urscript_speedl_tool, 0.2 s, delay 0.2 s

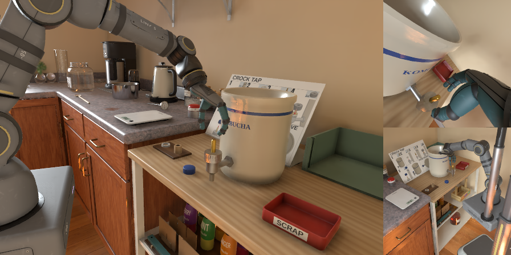R 58 180 608, 0 100 0, 74 0 -67, 49, tips 13 9 105, 20 70 106, 5 70 105. Base. Camera 1203, 1 28 96, 100 -3 0

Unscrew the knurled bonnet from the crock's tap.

speedl(in_tool([0.000, 0.000, 0.000, 0.00, 0.00, 0.00]), a=5)
rq_move(101)
set_thumb([0.000, 0.000, 0.000])
set_index([0.000, 0.000, 0.000])
set_middle([0.000, 0.000, 0.000])
set_base([0.000, 0.000, 0.00])
